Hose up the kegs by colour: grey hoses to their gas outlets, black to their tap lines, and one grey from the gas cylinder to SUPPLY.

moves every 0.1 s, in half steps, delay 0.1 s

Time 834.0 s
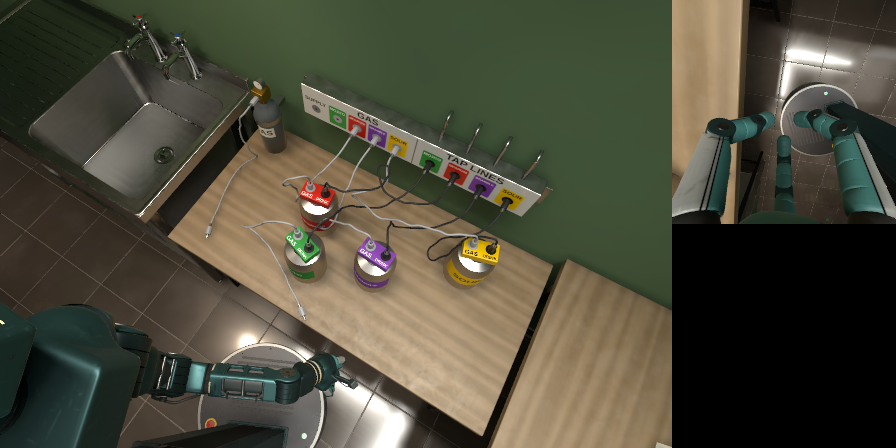C565 R485803269516598494421510440027t500478652i519511652m481511653e398732268

R446516405462508514500
R446512415466508513500
R456508434472508512500
R468504454479506508500
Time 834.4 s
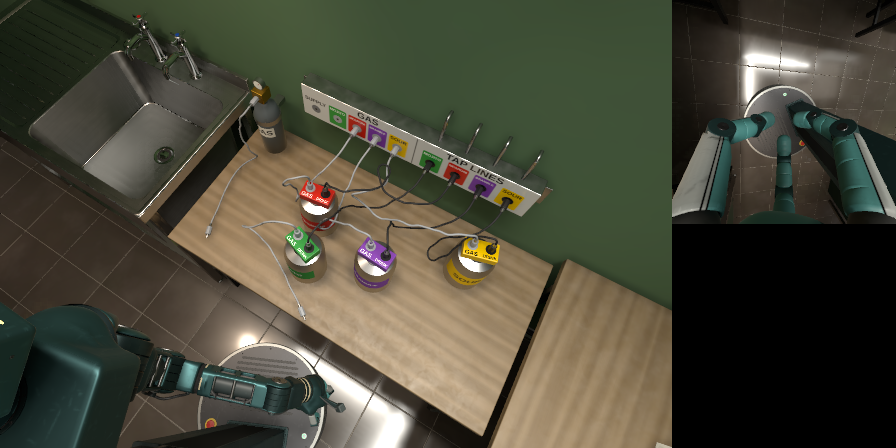C565 R474806249507595468417488445026t500479652i519511652m481511653e394731271

R483500477
R493500493496500503500
hold
hold
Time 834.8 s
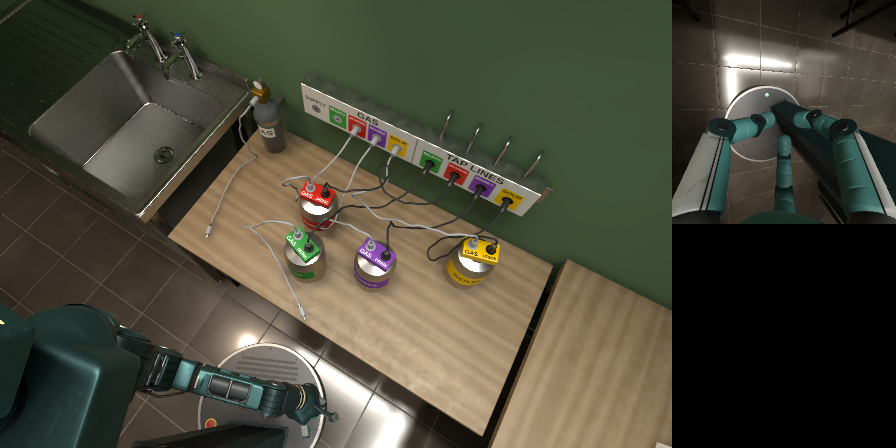C565 R470806242503591460416480449026t500479652i519511652m481511653e392731272

B501500501
B505500507
B513500520
B523501536
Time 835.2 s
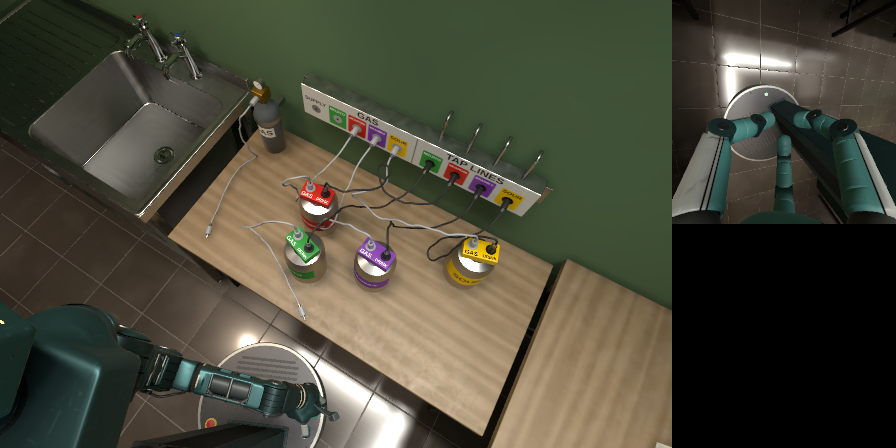C565 R470806244503591460417480448026t500479652i519511652m481511653e392731274

B532501551
B539502562
R499500506 B544503570
B548503576
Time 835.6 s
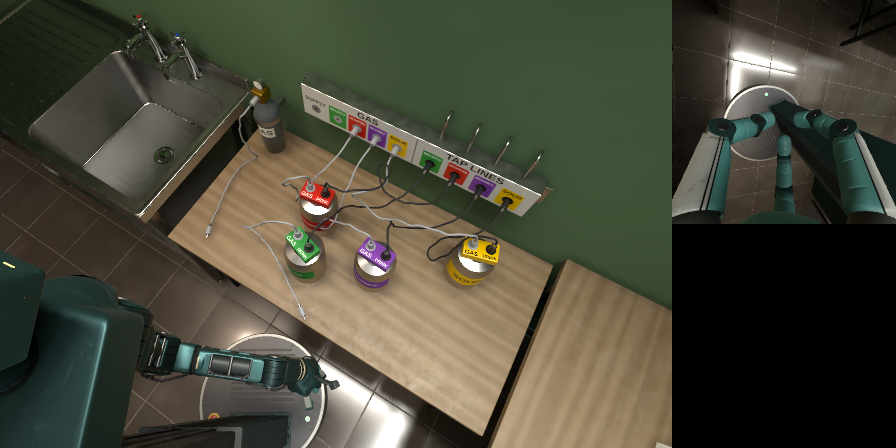C565 R471806263508591460424480438026t500479652i519511652m481511653e390731282

B549503576
B548503575
B546503572
B541503564
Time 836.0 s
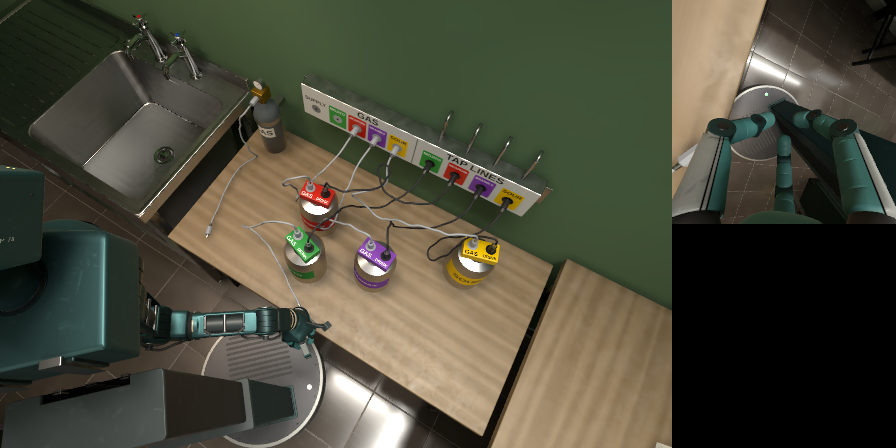C565 R465806300517591463441479422026t500479652i519511652m481511653e381731300

B534502553
B526501539
B517501524
B507501511
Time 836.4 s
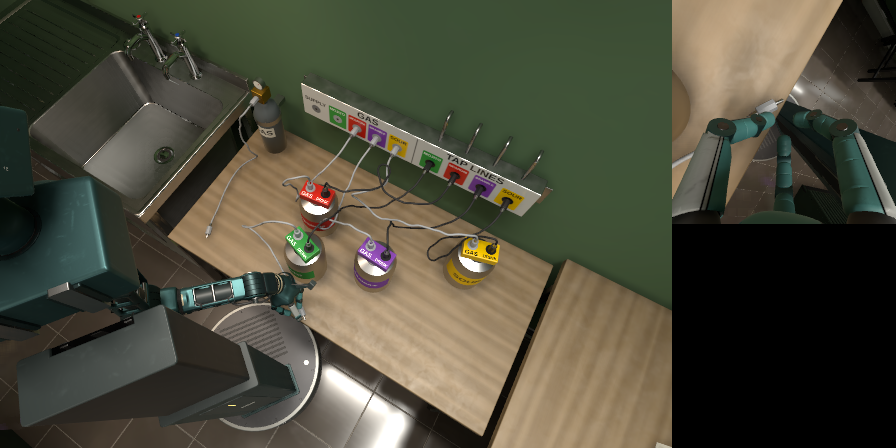C565 R457806320522591465452479415026t500479652i519511652m481511653e376731307

R503500495
hold
hold
hold
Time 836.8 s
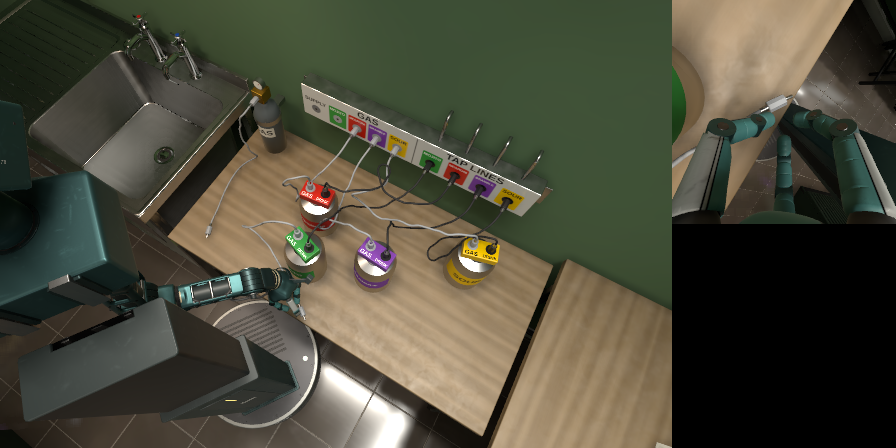C565 R457806322523591466454479414026t500479652i519511652m481511653e375731308

hold
R507512505
R517524505
R523528503
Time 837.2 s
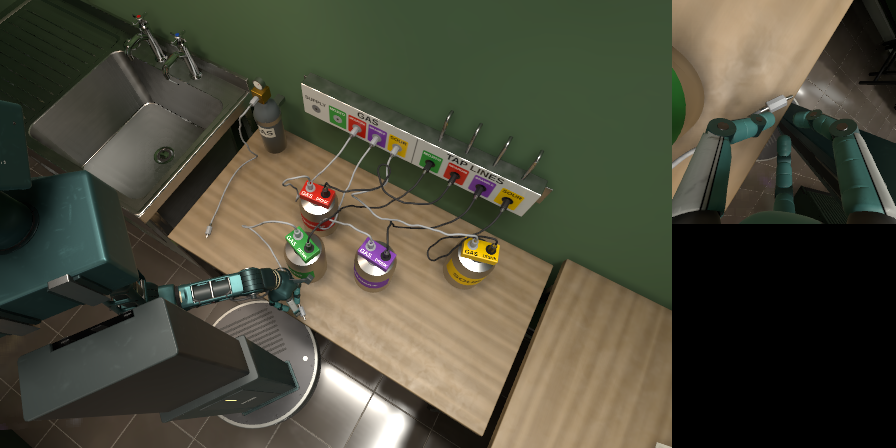C565 R457807322523591466454479414026t500479652i519511652m481511653e376731308

R521526504
R511528504
R503530504
R498528500
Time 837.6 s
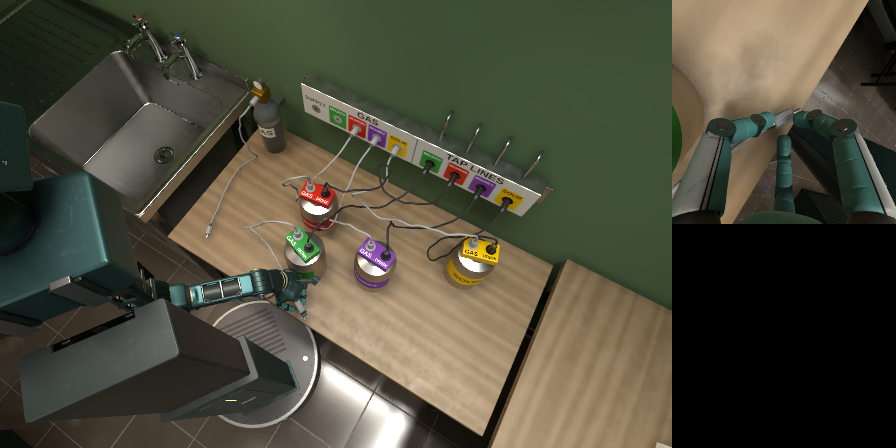C565 R461813323523591466454479414026t500479652i519511652m481511653e381732310

R500524498
R499518494i499500501
R498514492
R500508490i497498499m501499500
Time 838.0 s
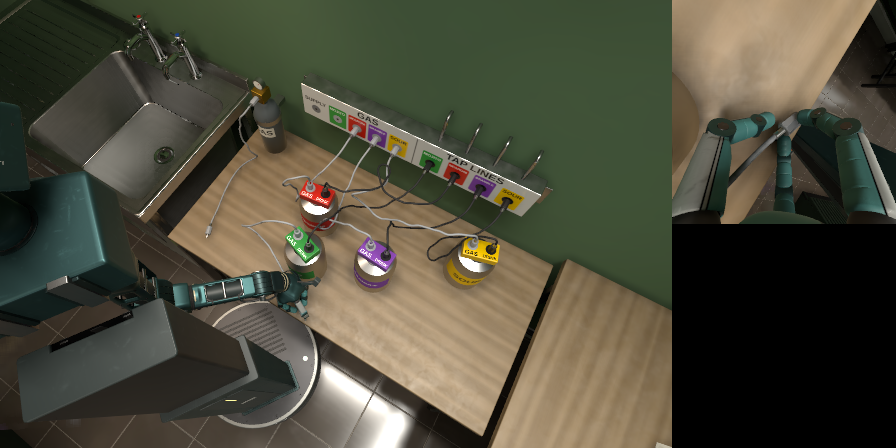C565 R462817323524591466454480414028t500479652i522513653m482510652e383732310

R501508487t500503499i493496497m506497498
R500508490498500500500t500504499i493496497m506496497
R496506493496500499500
R495506495491500496500
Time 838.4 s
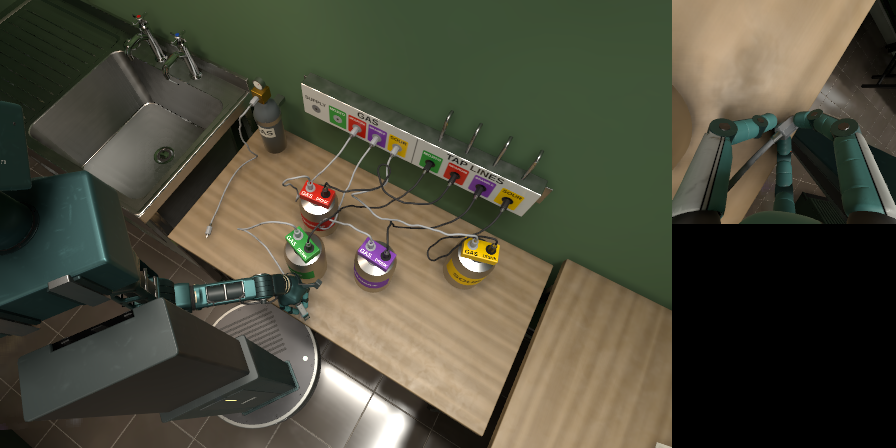C565 R463817321524591466454480414021t500482651i518511651m485508651e383732311

R495506497489502494500
R495506497484502491500
R496506499481500488500t500501499i496498499m505497498
R494506501479500488500t500502499i495497498m506497497
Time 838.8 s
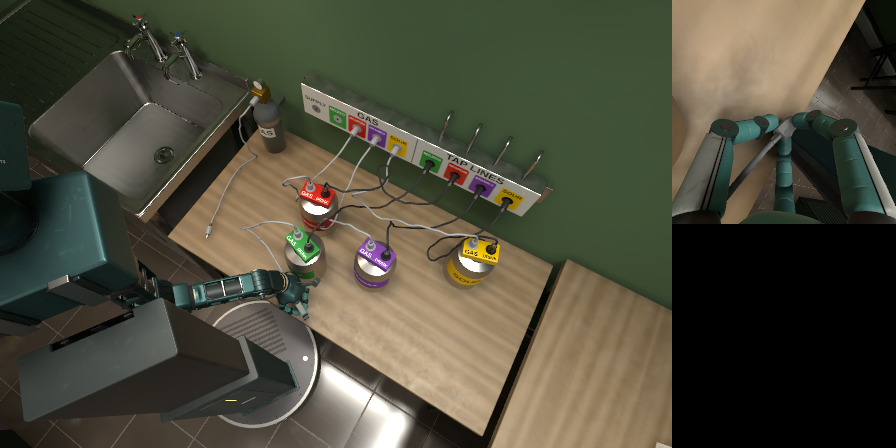C565 R462817321528587459452475416019t500483650i517510651m485508651e383732310

R495506503479500488500t500503499i493496497m508495497
R496504503486500493500t500504499i492495496m509495496
hold
Rt500505498i490495495m511494494
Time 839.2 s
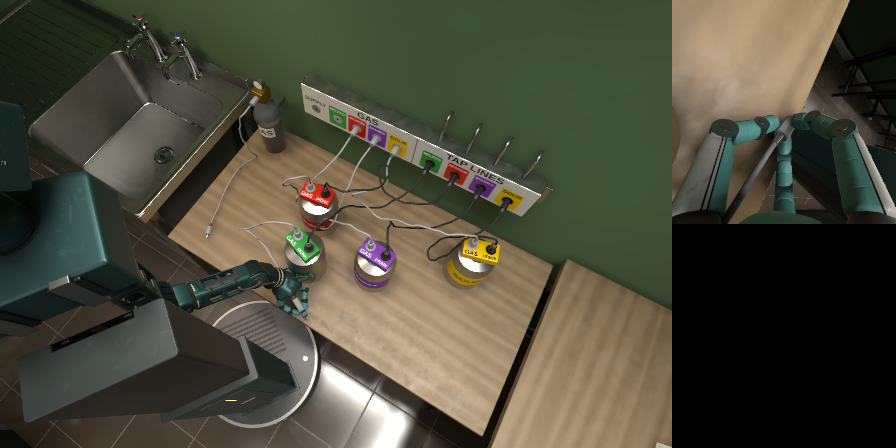C565 R462817321536578448450469419017t500485650i516509650m486508651e384732308

hold
Rt500506498i489494495m513493493
R497498496t500507497i487493494m514492492
R497490496i486493493
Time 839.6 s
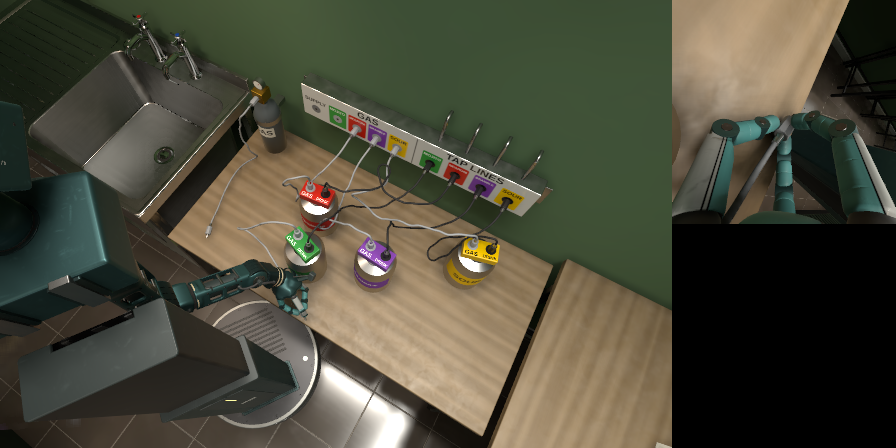C565 R462817321536578448450469419016t500485650i516509650m486508651e384732308

R500480498t500509496i486493492m515491491
R500472500i486493492m516490490
R500470500t500510495i485492491m517490489
R500472500t500511495i484492491m518489489
